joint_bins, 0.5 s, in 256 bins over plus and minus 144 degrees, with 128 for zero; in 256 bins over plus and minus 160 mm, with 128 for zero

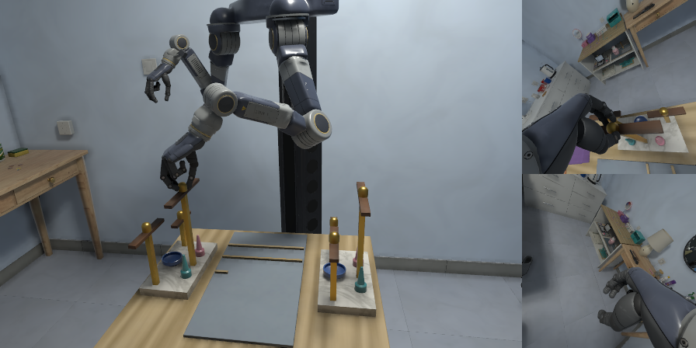R joints 86 31 -45 135 48 -113 -1, 331 -329 394, 0 0 -100, 100 0 0, 30, tips 15 24 125, 24 70 126, 7 69 125, -10 40 66, -21 39 59. L joints 68 36 -59 93 46 -76 -21, 507 316 264, 0 0 -100, -94 35 0, 17, tips 19 -31 124, 25 -62 126, 5 -63 125, -9 -41 57, -22 -41 52. Torso joints 740. Base. Camera 803 1185 605, -49 -80 -34, -84 54 -5

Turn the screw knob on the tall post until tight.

128 128 128 128 128 128 128 81 128 128 128 128 128 128 128 128 128 128 128 128 128 128 128 122 121 128 135 99 124 166 74 126 133 128 128 123 128 129 124 128 127 128 133 128 129 130 128 128 128 128
